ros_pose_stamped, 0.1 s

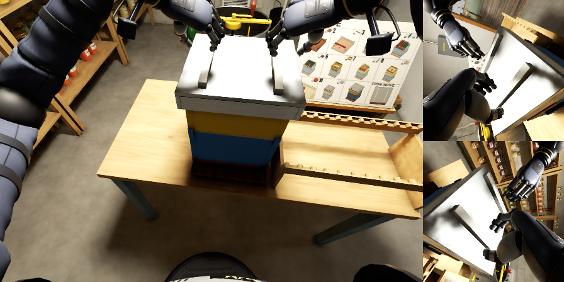R 569 -200 448, 50 -10 -86, 18 98 -1, 44, tips 15 17 124, 24 76 125, 7 76 125, -10 40 61, -22 40 56. L 605 8 447, 49 -11 -86, 19 98 -1, 43, tips 15 -18 124, 21 -76 126, 4 -76 126, -13 -76 121, -27 -78 110. Base. Camera 125 -3 702, 59 -2 -81, -4 -100 0
right_pose: {position: {x: 0.5693, y: -0.2002, z: 0.4481}, orientation: {x: 0.088, y: 0.961, z: -0.027, w: 0.261}}
right_gripper: {position: 0.0440}
right_thumb: {thumb_x: 0.0149, thumb_y: 0.0174, thumb_z: 0.1244}
right_index: {index_x: 0.0239, index_y: 0.0763, index_z: 0.1251}
right_middle: {middle_x: 0.0069, middle_y: 0.0763, middle_z: 0.1254}
right_ring: {ring_x: -0.0096, ring_y: 0.0404, ring_z: 0.0615}
right_little: {little_x: -0.0218, little_y: 0.0399, little_z: 0.0556}
left_pose: {position: {x: 0.6050, y: 0.0076, z: 0.4466}, orientation: {x: 0.089, y: 0.961, z: -0.031, w: 0.259}}
left_gripper: {position: 0.0432}
left_thumb: {thumb_x: 0.0147, thumb_y: -0.0180, thumb_z: 0.1243}
left_index: {index_x: 0.0207, index_y: -0.0762, index_z: 0.1256}
left_middle: {middle_x: 0.0037, middle_y: -0.0763, middle_z: 0.1256}
left_ring: {ring_x: -0.0126, ring_y: -0.0761, ring_z: 0.1215}
left_little: {little_x: -0.0273, little_y: -0.0780, little_z: 0.1097}
base: {forward: 0.0000, left: 0.0000, turn_left: 0.000}

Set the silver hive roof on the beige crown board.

right_pose: {position: {x: 0.5270, y: -0.2119, z: 0.4619}, orientation: {x: 0.089, y: 0.961, z: -0.027, w: 0.260}}
right_gripper: {position: 0.0442}
right_thumb: {thumb_x: 0.0151, thumb_y: 0.0174, thumb_z: 0.1244}
right_index: {index_x: 0.0238, index_y: 0.0759, index_z: 0.1256}
right_middle: {middle_x: 0.0059, middle_y: 0.0763, middle_z: 0.1254}
right_ring: {ring_x: -0.0096, ring_y: 0.0404, ring_z: 0.0631}
right_little: {little_x: -0.0214, little_y: 0.0399, little_z: 0.0570}
left_pose: {position: {x: 0.5682, y: 0.0326, z: 0.4604}, orientation: {x: 0.090, y: 0.961, z: -0.031, w: 0.259}}
left_gripper: {position: 0.0436}
left_thumb: {thumb_x: 0.0148, thumb_y: -0.0176, thumb_z: 0.1243}
left_index: {index_x: 0.0206, index_y: -0.0766, index_z: 0.1256}
left_middle: {middle_x: 0.0038, middle_y: -0.0767, middle_z: 0.1256}
left_ring: {ring_x: -0.0125, ring_y: -0.0766, ring_z: 0.1215}
left_little: {little_x: -0.0273, little_y: -0.0785, little_z: 0.1096}
base: {forward: -0.0001, left: 0.0000, turn_left: 0.000}
